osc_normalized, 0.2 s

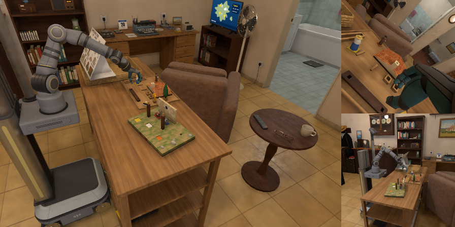R 558 30 125, 0 -1 -100, 100 1 0, 29, tips 12 18 105, 18 61 106, 3 60 105. Base. Camera 192 -1170 752, 39 72 -58, 89 -45 4

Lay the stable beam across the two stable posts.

[0.000, 0.064, -0.139, 0.000, 0.000, 0.000, 0.27, 0.000, 0.000, 0.000, 0.000, 0.000, 0.000, 0.000, 0.000, 0.000, 0.000, 0.000, 0.000]
